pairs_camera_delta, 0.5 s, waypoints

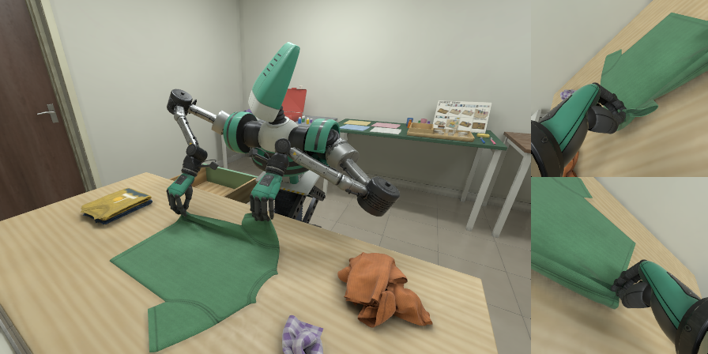R -299 127 904, 1 93 38, -53 32 -78, 0, tips 17 54 119, 25 54 126, 4 53 125, -12 48 122, -28 50 109. L -14 122 773, 1 92 39, 54 -33 78, 0, tips 18 -48 121, 23 -59 127, 4 -52 124, -12 -49 122, -27 -50 110. Base. Camera 1286, -1 -92 -38

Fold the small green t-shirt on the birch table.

R: position x=-4 y=-6 z=-10 rotation rx=+1.0 ry=+0.2 rz=-0.5 thumb thumb_x=+3 thumb_y=+19 thumb_z=-12 index index_x=-5 index_y=-19 index_z=-10 middle middle_x=+1 middle_y=-9 middle_z=-5 ring ring_x=+0 ring_y=+0 ring_z=+0 little little_x=+0 little_y=+0 little_z=+0 | L: position x=-11 y=-6 z=-21 rotation rx=+0.9 ry=+0.2 rz=-0.5 thumb thumb_x=+2 thumb_y=-24 thumb_z=-14 index index_x=-3 index_y=+25 index_z=-12 middle middle_x=+0 middle_y=+6 middle_z=-4 ring ring_x=+0 ring_y=+0 ring_z=+0 little little_x=+0 little_y=+0 little_z=+0 | base forward=+0 left=+0 turn_left=+0.0
